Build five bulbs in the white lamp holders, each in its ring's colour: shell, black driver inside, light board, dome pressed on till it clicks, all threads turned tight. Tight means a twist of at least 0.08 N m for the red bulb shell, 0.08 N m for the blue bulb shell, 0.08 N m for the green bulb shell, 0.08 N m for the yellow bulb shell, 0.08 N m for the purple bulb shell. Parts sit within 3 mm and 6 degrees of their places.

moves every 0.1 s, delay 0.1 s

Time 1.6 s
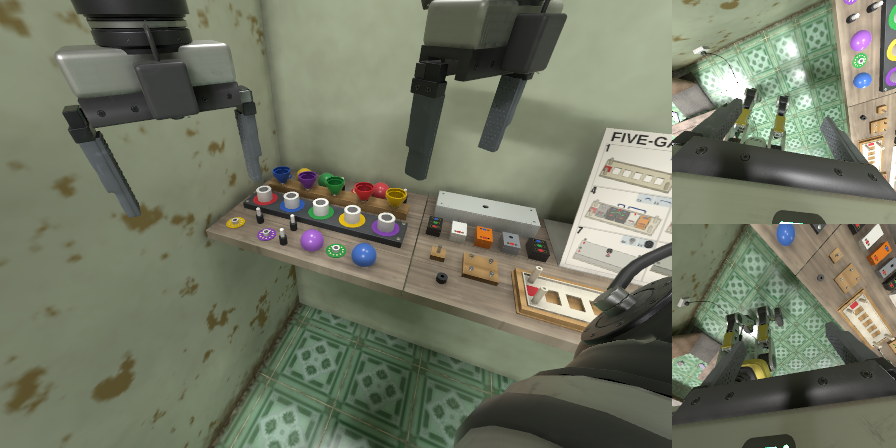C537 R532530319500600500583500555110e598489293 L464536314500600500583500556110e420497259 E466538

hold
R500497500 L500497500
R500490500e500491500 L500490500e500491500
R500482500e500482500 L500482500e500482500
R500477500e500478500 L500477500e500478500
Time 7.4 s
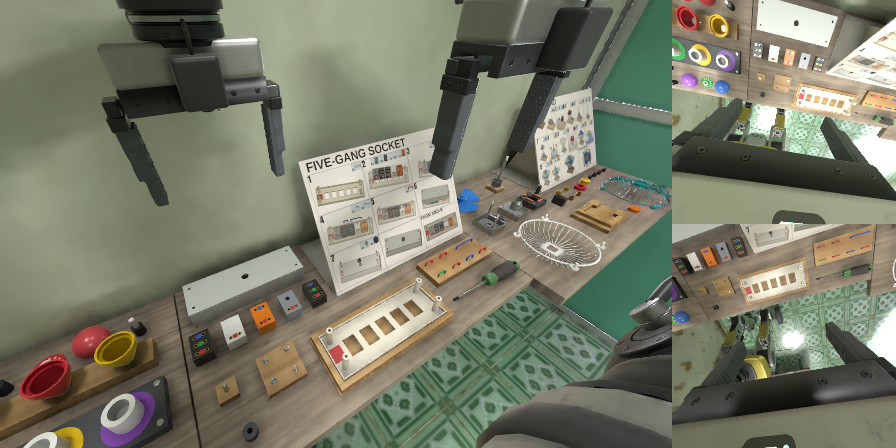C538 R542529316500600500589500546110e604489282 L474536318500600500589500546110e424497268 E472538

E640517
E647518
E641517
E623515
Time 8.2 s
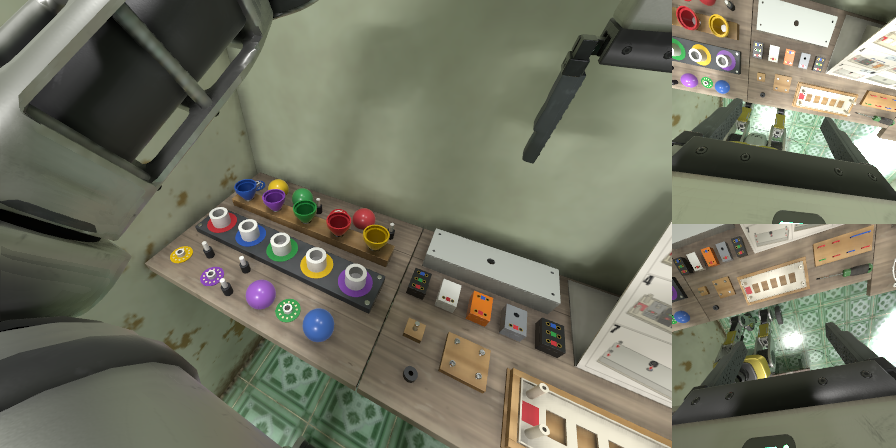C545 R594527240500600500585500448110e598486170 L561534300500600500586500448110e493495316 E531545

hold
hold
hold
hold
L495508507500492500500
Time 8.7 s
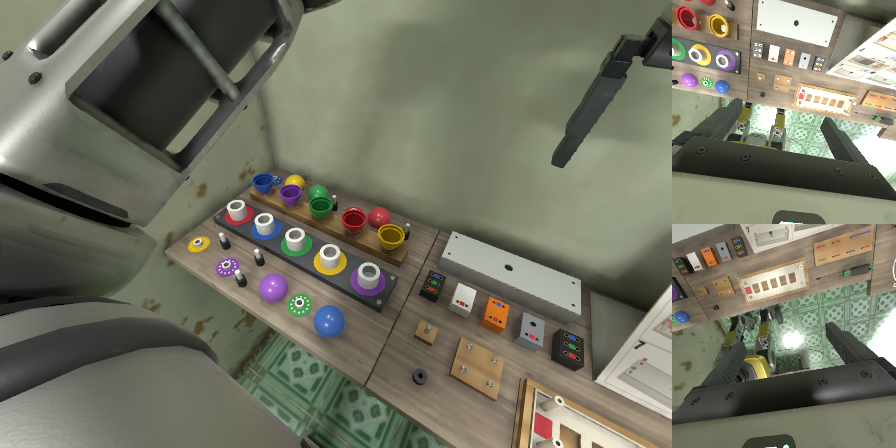C545 R595527237500600500583500445110e596486166 L564533297500600500583500445110e496495316 E533546

L490517514500482500500
L486524521500468500500
L484527525500456500500
L483529526500451500500
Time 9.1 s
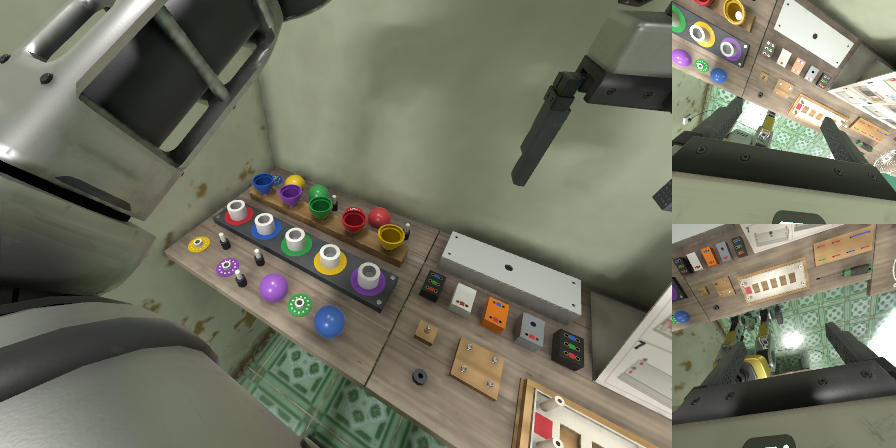C545 R595527237500600500583500445110e596486166 L559541304500600500598500478110e491497321 E533546

L482530526500451500500e477505514
L482530526500451500500e478504512
L482529526500450500500e479505511
L482529526500450500500e480506510
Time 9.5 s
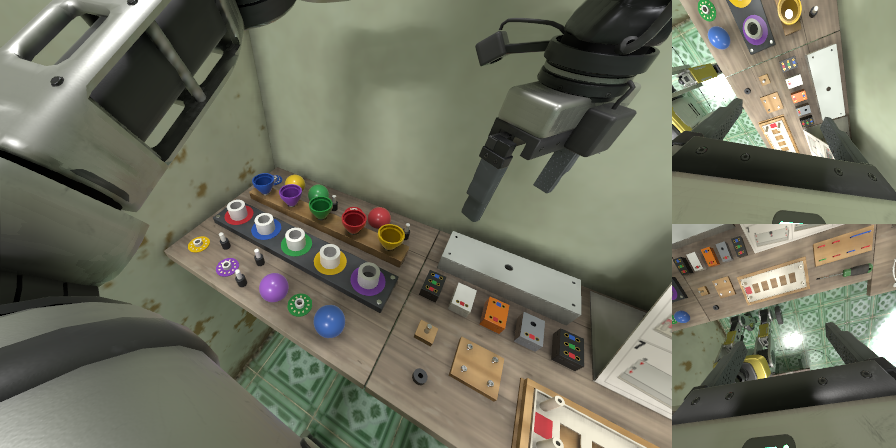C545 R595527237500600500583500445110e596486166 L551555315500600500587500550110e482499328 E533546

L483530526500451500460e482507509
L483530526500451500460e483507508
L482530526500451500471e484507507
L482530526500451500500
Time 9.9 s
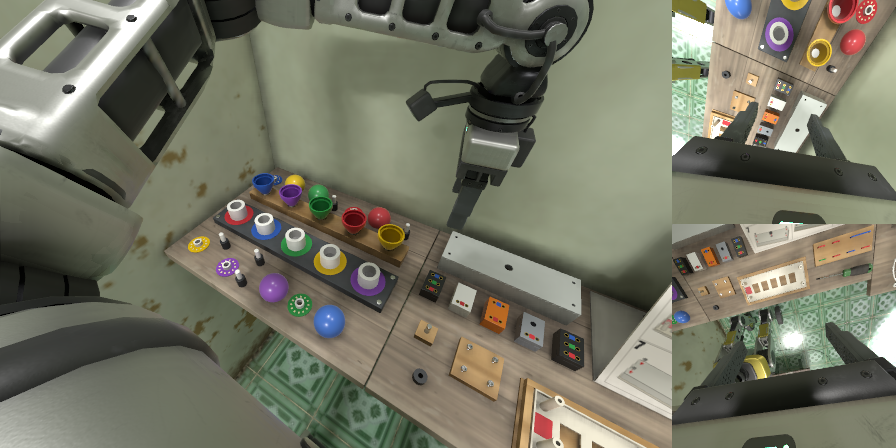C545 R595527237500600500583500445110e596486166 L544568327500600500529500596069e473502332 E533546

L483530525500450500500
L484531525500450500500
L484532524500451500500
L485533523500451500500
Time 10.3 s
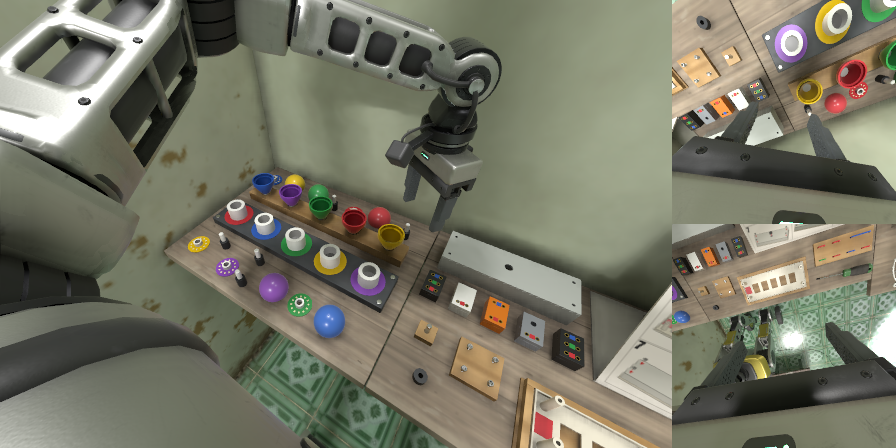C545 R595527237500600500583500445110e596486166 L536581338500600499456501590069e467506335 E533546

L486534522500451501500e497509503
L488533518500454501500
L491531513501459500500
L494524508501472500500
